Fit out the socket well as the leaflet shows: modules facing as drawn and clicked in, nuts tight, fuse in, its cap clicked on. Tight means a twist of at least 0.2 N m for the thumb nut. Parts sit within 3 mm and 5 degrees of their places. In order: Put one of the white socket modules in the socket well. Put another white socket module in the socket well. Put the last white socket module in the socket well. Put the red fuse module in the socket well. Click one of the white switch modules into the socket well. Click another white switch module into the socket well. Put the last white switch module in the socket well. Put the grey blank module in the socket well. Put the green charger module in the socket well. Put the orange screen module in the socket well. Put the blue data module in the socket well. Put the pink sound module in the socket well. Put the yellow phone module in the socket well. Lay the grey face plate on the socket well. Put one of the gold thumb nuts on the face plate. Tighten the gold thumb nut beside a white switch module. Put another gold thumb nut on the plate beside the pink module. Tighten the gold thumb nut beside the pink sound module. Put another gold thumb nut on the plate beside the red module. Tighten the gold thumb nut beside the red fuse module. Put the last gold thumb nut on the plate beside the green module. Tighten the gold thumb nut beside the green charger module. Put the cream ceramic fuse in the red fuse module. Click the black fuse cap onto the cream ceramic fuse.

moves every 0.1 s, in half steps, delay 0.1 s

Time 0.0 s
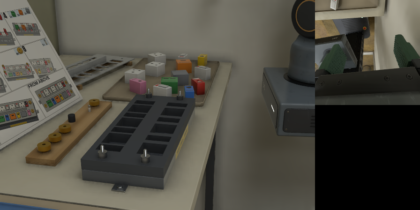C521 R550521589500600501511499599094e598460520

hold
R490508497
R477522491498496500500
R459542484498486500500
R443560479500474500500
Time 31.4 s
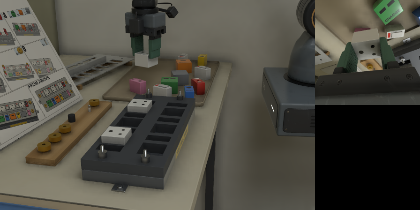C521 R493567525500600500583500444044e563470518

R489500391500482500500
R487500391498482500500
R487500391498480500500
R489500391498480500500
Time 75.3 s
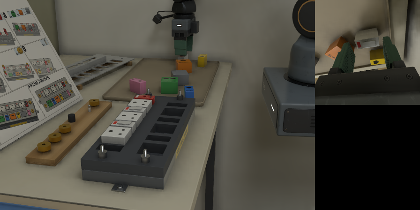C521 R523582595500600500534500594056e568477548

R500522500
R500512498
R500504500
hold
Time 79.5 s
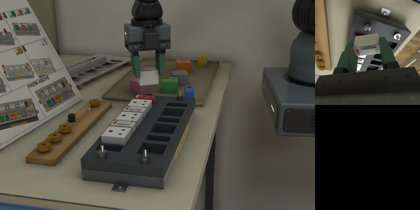C521 R494567483500600501597500523044e563471502

R472502396498530500500
R472502394500530500500
R472502394500528500500
R472502396498526502500
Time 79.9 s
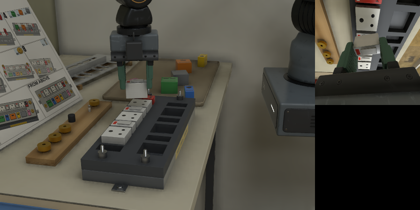C521 R489567460500600501600500500044e557478491

R472500396498524502500
R472500396500520500500
R472504398500514500500
R474508406498508500500
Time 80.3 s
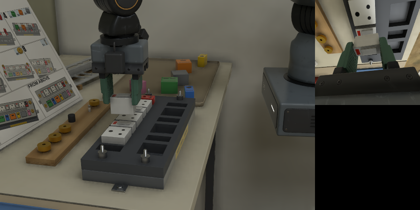C521 R483567437500600501598500482044e551489480

R480518431498504500500
R489530457
R493532482500500502500
R496524494
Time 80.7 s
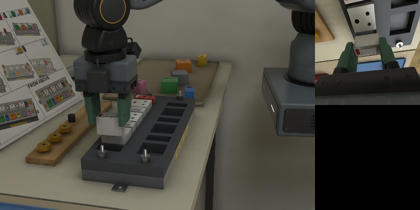C521 R479570422501600500597499478044e546504471

R500512498
R500504500
hold
hold
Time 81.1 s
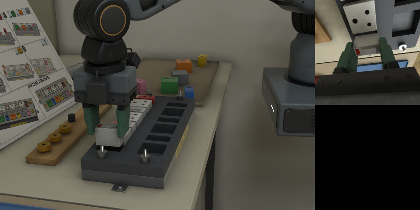C521 R479574421500600500597500478044e545506470

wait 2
R500504502
R500508502500502500500
R498510502
R498510500
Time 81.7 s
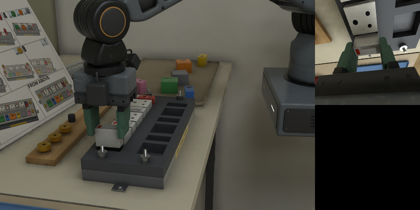C521 R479575421500600500597500477044e545506470

R500510500
R502510500
R500512500
R500510500
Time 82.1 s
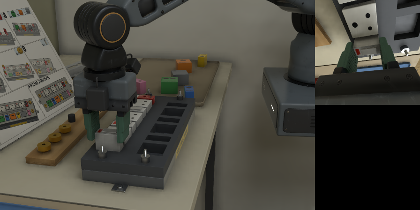C521 R479577421500600500597500477044e545507470

R500510500
R500512500
R500516500
R500516500
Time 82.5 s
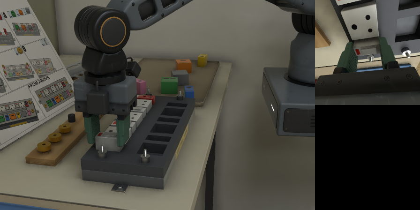C521 R478579421500600500597500477044e545508469

R500514500
R500516500
R500520500
R500522500
